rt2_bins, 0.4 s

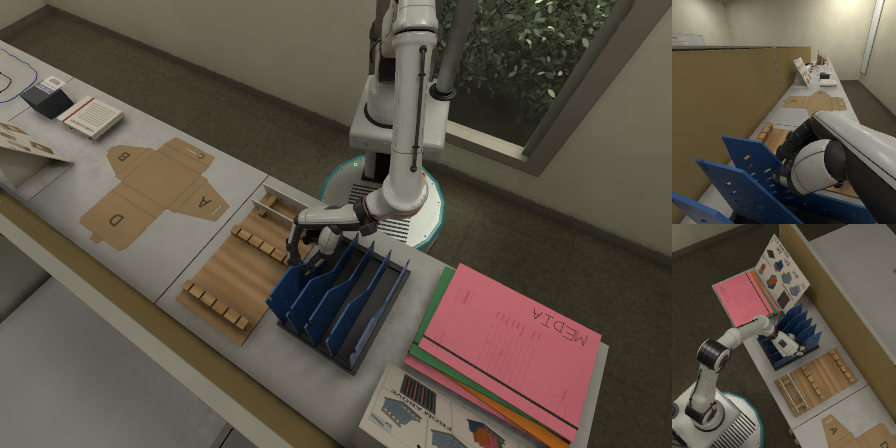R 670 -102 165, 60 -24 -76, -30 -95 7, 0, tips 22 57 177, 34 78 178, 9 76 178, -14 61 79, -31 59 72. Base. Camera 929 84 874, -47 -17 -86, -25 97 -5

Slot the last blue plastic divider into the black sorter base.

0 128 128 128 128 128 128 247 128 117 131 129 134 129 128 135 131 128 128 128 128 128 128 128 128 128
